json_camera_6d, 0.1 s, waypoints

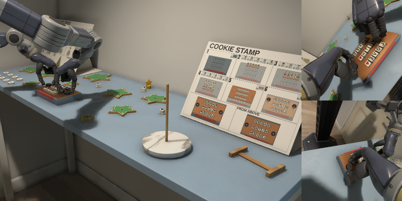R -350 -45 1345, 0 94 34, -99 -5 13, 29, tips 15 25 125, 24 68 126, 6 69 126, -10 40 66, -22 39 59. L -462 -84 1453, -1 94 34, -93 12 -35, 28, tips 16 -25 125, 24 -68 126, 7 -69 126, -10 -40 66, -22 -39 60. Base. Camera 473, 0 -94 -34
{"right": {"position": [-0.350, -0.045, 1.345], "rotation": [-0.139, 0.334, -0.932, -0.990, -0.048, 0.131], "gripper": 0.029, "thumb": [0.015, 0.025, 0.125], "index": [0.024, 0.068, 0.126], "middle": [0.006, 0.069, 0.126], "ring": [-0.010, 0.040, 0.066], "little": [-0.022, 0.039, 0.059]}, "left": {"position": [-0.462, -0.084, 1.453], "rotation": [0.371, 0.319, -0.872, -0.929, 0.121, -0.350], "gripper": 0.028, "thumb": [0.016, -0.025, 0.125], "index": [0.024, -0.068, 0.126], "middle": [0.007, -0.069, 0.126], "ring": [-0.010, -0.040, 0.066], "little": [-0.022, -0.039, 0.060]}, "base": [0.000, 0.000, 0.000]}

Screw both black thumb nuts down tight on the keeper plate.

{"right": {"position": [-0.351, -0.045, 1.345], "rotation": [0.424, 0.306, -0.852, -0.905, 0.143, -0.399], "gripper": 0.029, "thumb": [0.014, 0.024, 0.125], "index": [0.024, 0.067, 0.126], "middle": [0.006, 0.069, 0.126], "ring": [-0.010, 0.040, 0.066], "little": [-0.021, 0.039, 0.059]}, "left": {"position": [-0.460, -0.083, 1.452], "rotation": [0.818, 0.200, -0.540, -0.576, 0.275, -0.770], "gripper": 0.028, "thumb": [0.015, -0.025, 0.125], "index": [0.024, -0.068, 0.126], "middle": [0.007, -0.068, 0.126], "ring": [-0.010, -0.040, 0.066], "little": [-0.022, -0.040, 0.059]}, "base": [0.000, 0.000, 0.000]}
